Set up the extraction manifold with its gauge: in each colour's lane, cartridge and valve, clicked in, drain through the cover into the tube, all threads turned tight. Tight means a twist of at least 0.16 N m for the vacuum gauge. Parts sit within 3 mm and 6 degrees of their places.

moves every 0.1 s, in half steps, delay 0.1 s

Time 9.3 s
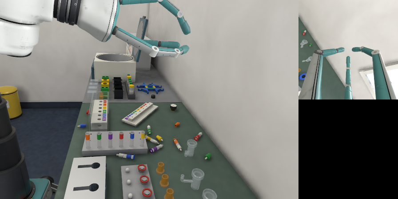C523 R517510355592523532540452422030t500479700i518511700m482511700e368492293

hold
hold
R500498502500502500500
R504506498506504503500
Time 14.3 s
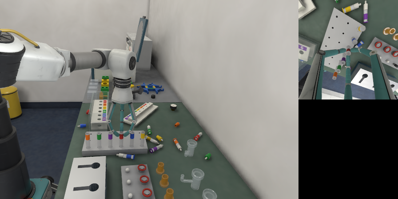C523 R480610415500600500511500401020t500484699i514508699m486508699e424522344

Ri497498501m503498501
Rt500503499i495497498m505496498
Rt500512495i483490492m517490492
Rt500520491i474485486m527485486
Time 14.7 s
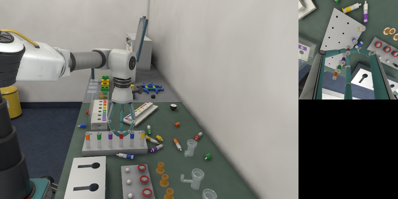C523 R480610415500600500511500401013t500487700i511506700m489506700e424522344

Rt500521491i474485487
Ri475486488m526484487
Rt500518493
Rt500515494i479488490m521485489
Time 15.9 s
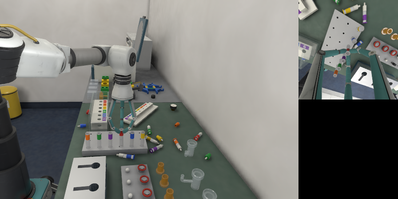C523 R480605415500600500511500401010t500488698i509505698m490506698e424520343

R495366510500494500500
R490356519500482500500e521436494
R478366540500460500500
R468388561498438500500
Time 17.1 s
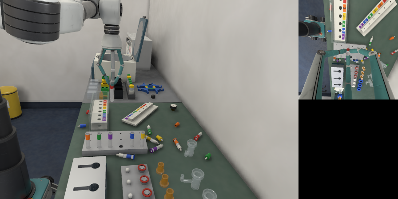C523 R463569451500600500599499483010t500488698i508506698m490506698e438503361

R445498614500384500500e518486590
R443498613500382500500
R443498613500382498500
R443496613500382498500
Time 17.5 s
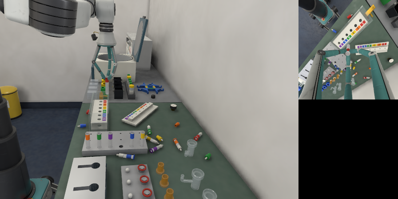C523 R453569470501600499586500551010t500488698i508505698m490506698e441501378

R444498611500384500500
R446502610500386500500
R451516600500396500500
R458532585500410498500e489498581
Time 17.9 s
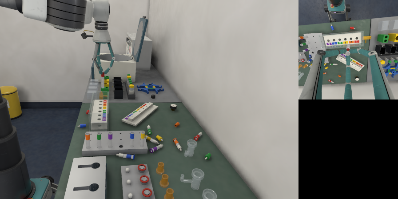C523 R444570490501600500533500594010t500488698i508505698m490506698e441499396

R466552565500432498500e486512563
R476566546500452498500
R484578527500470500500
R491582513500484500500
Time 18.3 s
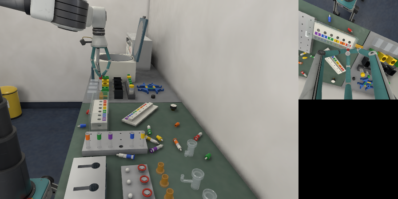C523 R439579501502600500493500600010t500488698i508505698m490506698e439501408

R495574506
R498560502
R498536502
hold
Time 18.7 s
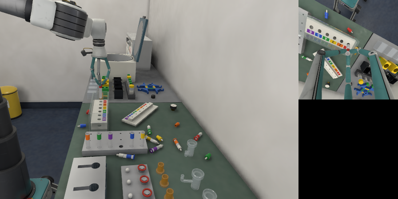C523 R439590502501600500489501599010t500488698i508505698m490506698e437508411

R498504502
hold
hold
Ri477487489m527483485
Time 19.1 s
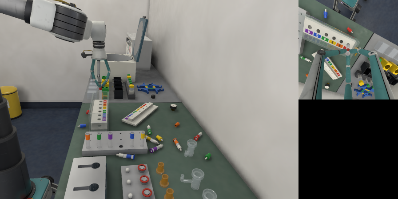C523 R438593502501600500489500599010t500488698i508505698m490506698e436509411

hold
hold
hold
R498508500
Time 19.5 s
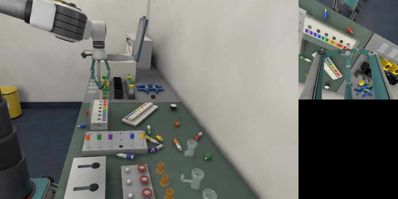C523 R439593502501600500489500599009t500488698i509505698m491506698e436509411

R498520500
R498530502
R498534502
R496538502
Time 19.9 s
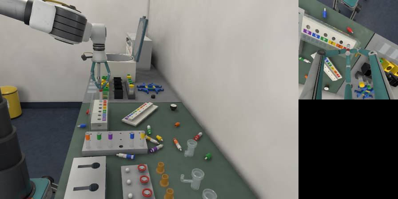C523 R439596502501600500489500599009t500488698i509505698m491506698e436511411

R496544502
R498554500i476488489m525482486
R500558500
R498556500
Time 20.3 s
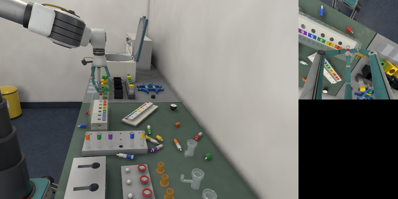C523 R439603502502600500489500599009t500488698i508505698m491506698e434514411

R496552500e491520505
R496538500
Rt500514495i482491492m520487490
R498506500t500505499i494497498m507495498
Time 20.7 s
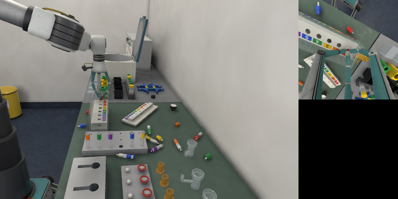C523 R438609502502600500489500599009t500488698i508505698m490505698e433517412

R498496500t500499500i501500500m500500501
Rt500499500i501501500m499501500
Rt500499500i501501500
R498498500
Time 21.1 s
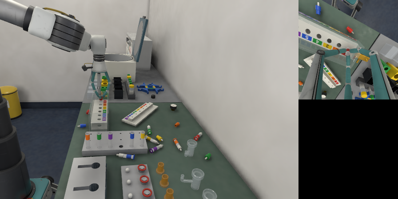C523 R439609502501600500489500599014t500486698i510506698m488507698e433517412

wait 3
Rm501499500
R498498500i499499500
hold
hold
R498476500m501498499
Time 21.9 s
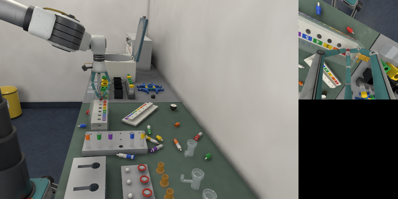C523 R439609502501600500489500599014t500486698i510506698m488507698e433517412

R498456496t500498499i501500499m499499499
R500446476500496500500t500494500i506503500m495502500
R503452450500492500500t500494501i508504501m494504501
R506466412500486500500
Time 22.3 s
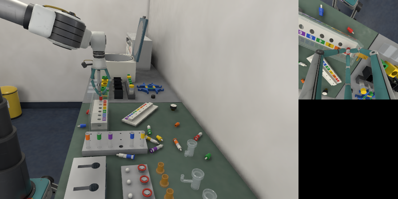C523 R439604500502600500488500599018t500483698i512507698m487507698e435514410

R511480382498480500500i503502501m498502501
R513486361498476502500m499501501e518478365
R512490350498474502500e511472356
R510490346500474502500e501470352
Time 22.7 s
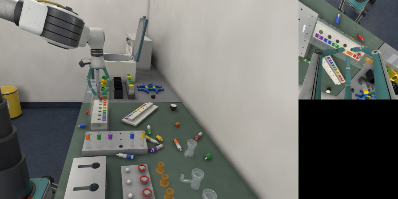C523 R440599486502600500480500598029t500479699i518510699m482510699e439511392

R510490344500476502500
R512488346498476502500
R512488346498476502500
R512488348498474502500
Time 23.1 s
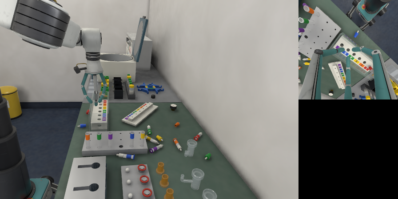C523 R443598455501600501463500593029t500479699i518511699m482510700e438506365

R512488348498474502500e450464361
R511490352498474502500e444460368
R511492360498476500500
R509502384500480500500
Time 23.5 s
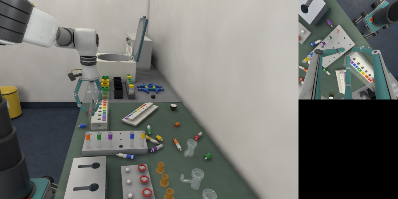C523 R445596428500600500449500586029t500479699i518511699m482510700e430500341

R504514412500486500500
R503530448
R500540476498496500500
R499532494
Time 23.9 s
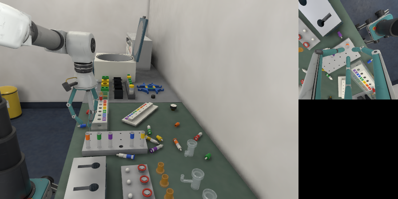C523 R447598410500600501441499581029t500479699i518511699m482510700e421498327

hold
R498502502
hold
hold
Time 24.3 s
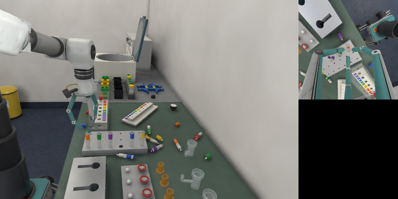C523 R447602409500600500441500580029t500479699i518511699m482510700e421500327

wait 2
R498514504
R498530504
R498540504
R498536502
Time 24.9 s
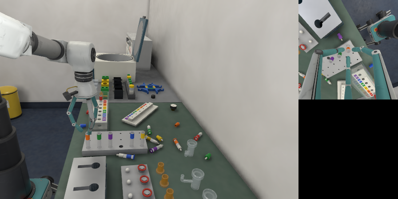C523 R447606410500600500441500580029t500479699i518511699m482510700e421502328

R498524502500500500500
hold
hold
Rt500502500i499499500m503499500
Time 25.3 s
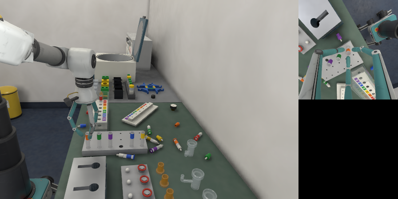C523 R447610410500600500441500580029t500479699i518511699m482510700e421504329

Rt500507500i494496500m507496500
Rt500511500i491495500m510494500
Rt500505500i492495500m504497500
Rt500504500i497498500m504498500
Rt500507497i491495496m511494495
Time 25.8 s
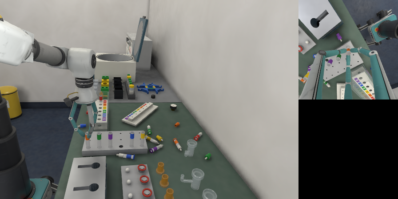C523 R447610410500600500441500580014t500487699i512507700m489506700e421504329

Rt500515494i482490491m521488490
Rt500515494i480489491m521488490
Ri479489491
Rt500514495m521488491
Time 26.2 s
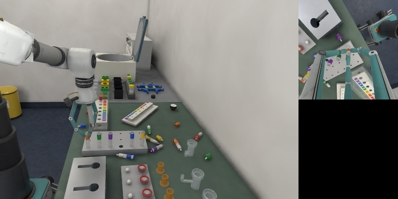C523 R447610410500600500441500580010t500490698i511506699m490505699e421504329

Ri478489490m522488490
Rt500515494
Ri477488489m523488489
Rm524487489
R498494502t500516494i476487489m525487488
R498476502i475487489
R498452502i474487488m526486488
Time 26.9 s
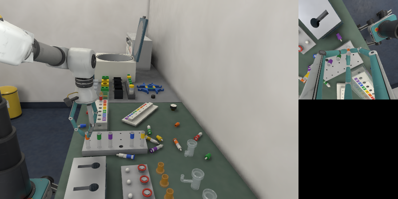C523 R447610410500600500441500580010t500490698i511506699m490505699e421504329

R498420502t500517493m526486487e499454486
R497396506
R498380524t500518493i473486487m528485486
R494380546500502502500i472486486
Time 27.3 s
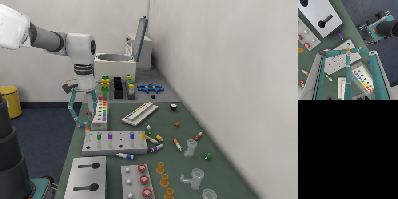C523 R447599410500600500441500580009t500490698i511506699m490505699e421498327

R493402582500506502500i471485486m529485485
R490430612500508502500
R488462635500508502500e566492608
R487482647500508502500e565500622
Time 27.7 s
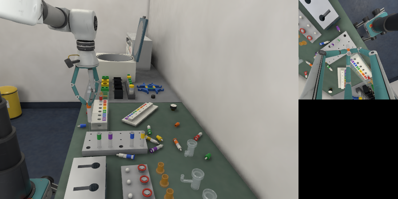C523 R446580424500600501443499582009t500491698i511506699m490505699e427491334

R486494653500508502500e558506630
R486498653502510500500e548510633
R486498653502510500500
R486498651502510500500
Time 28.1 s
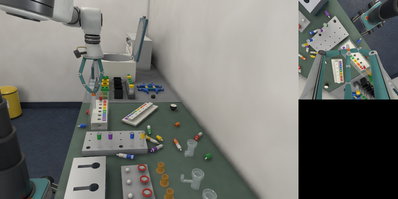C523 R444579447498600500447499585009t500491698i511506699m490505699e438492357

R486498651502510500500
R486500649502510500500
R487508637502508500500i470486485m530486485
R487518619502506500500e494518610
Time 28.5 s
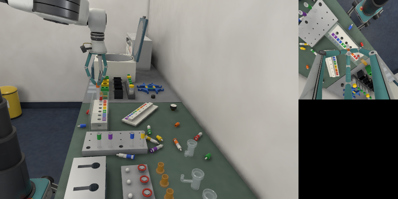C523 R442579476498600501453498588009t500491698i511506699m490505699e442494382

R490540587e491524581
R493558556502504498500
R496564526
R497554510
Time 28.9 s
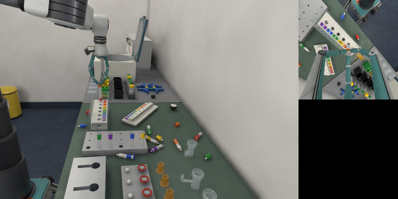C523 R441587491498600501455498589009t500491698i511506699m491506699e441498399

R498534502500500500500
hold
hold
hold
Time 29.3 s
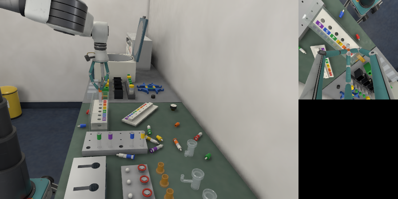C523 R441593491497600501456498590009t500491698i511506699m491506699e440503400

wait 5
R498510500504500500500
R500522500508500501500t500517494i469487485m531486485
R500532498508500501500
R498534500
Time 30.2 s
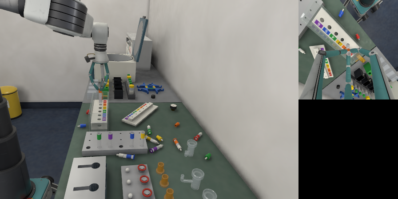C523 R441594492497600502456497590009t500491698i511506699m491506699e440504399

R498538502
R496544502
R496558500
R498562500t500516494i471486486m531487485
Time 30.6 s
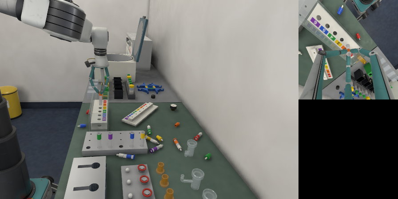C523 R441599492497600506455494589009t500491698i510507698m490506699e439508398

R496562500
R496556500
R494544499
R496526500t500511496i477489490m524491489e498508502
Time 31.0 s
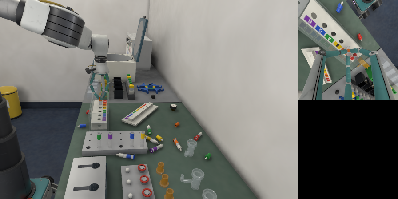C523 R441608492497600506456493589009t500491697i510507698m490505699e437512399

R496508500t500504499i492496497m509498497
R496498500t500499500i500500501m500501500
Rt500498500i501500500m500501500
R496498502t500498500i501500500m499501500
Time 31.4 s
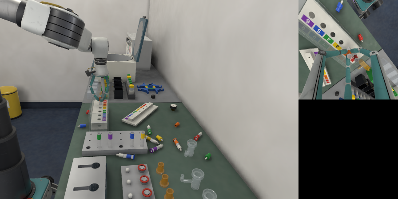C523 R441610491497600506456494589011t500491697i511508698m489506699e437513399

Rt500498500i501501499m500501500
Rm500501500
hold
Rm501501500
hold
R498496502i501500501m501501500
R498482502
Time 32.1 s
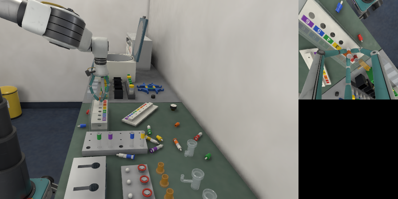C523 R441610491497600505456494589016t500488697i512509698m487508699e438512399

R498468502
R498456502i499499500
R498454502498500498500
R497462506494500497500
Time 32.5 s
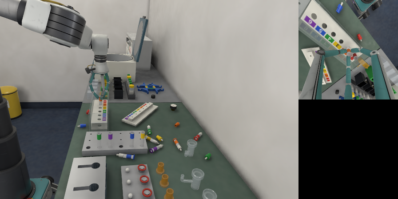C523 R441605492497600506456494589016t500488697i513509699m487508699e438510399

R495476512488500495500m501499499
Rt500498501i501500500m498500500
Rt500496502i502500501
Rt500496502
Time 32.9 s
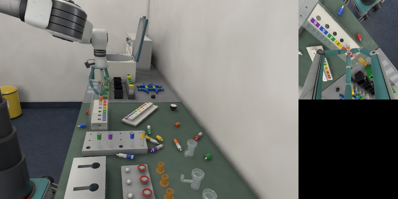C523 R441601492499600501455499589016t500488698i512508699m487508699e439507402

Rt500500501i499499500m502499500
R498498502t500504500i496498500m504498500
Rt500505500i496498500
Rt500505500i496498500m504498500
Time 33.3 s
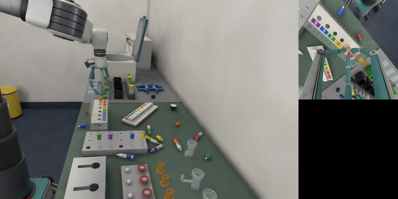C523 R441601492500600500455500590016t500486699i512507699m488507699e439507403

Rt500504499i495497498m505497498
Rt500516494i480488491m520488491
Rt500501500i499499500m501499500
Rt500509497i489493496m511494496
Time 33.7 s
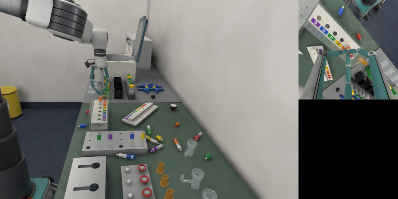C523 R441601493500600500455499590003t500492698i507504698m493504698e438507403

Rt500497501i503502502m497502502
Rt500497501m497502502
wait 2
R498506500
R496514500
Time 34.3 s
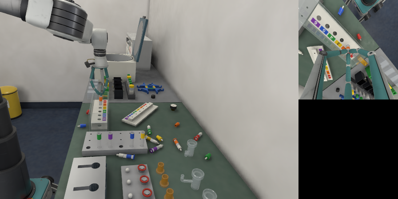C523 R441601493500600500455499590005t500491699i508504699m492504699e438507403

R496520498
R496522498
R496524498
R496532498498500500500
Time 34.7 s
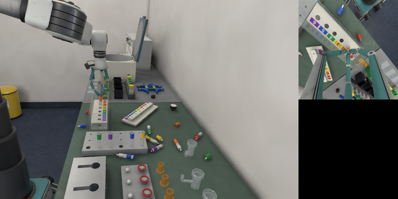C523 R441603492500600501455499590005t500491699i508504699m492504699e438508403

R496536500m501500500
R496536500t500504499i494496498m507496498
Rt500509497i488493495m512493495
R496522498t500512496i484491493m516491493
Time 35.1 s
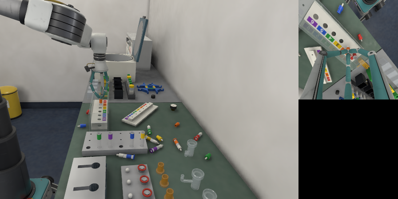C523 R441606492500600501455500590004t500492698i507504698m492504699e438510403

Rt500514495i481490492m520489492
Rt500516494i479488491m522488490
Rt500517493i477487490m523487489
hold
Ri477487489m524486489
R496518498
R496504498t500511496i484491493m517491493e502494498
R496490498t500499499i498499498m503499498
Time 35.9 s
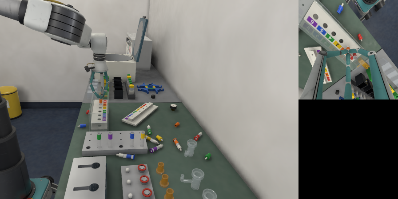C523 R441606492500600501455499590004t500492698i507504698m492504698e437510404

R496476498t500491501i507505501m493504501
R496464500t500489502i509506502m491505501
R496468500
Rt500498501i503502501m497502501
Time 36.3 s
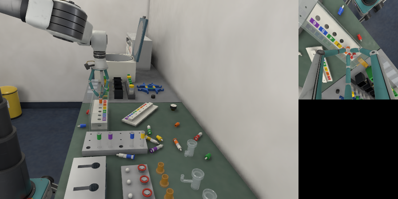C523 R441602492500600500455500590021t500483699i514508699m486508699e438508403

hold
hold
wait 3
R502484496500508500500t500496500i503502500m497502500
R509472489500518500500
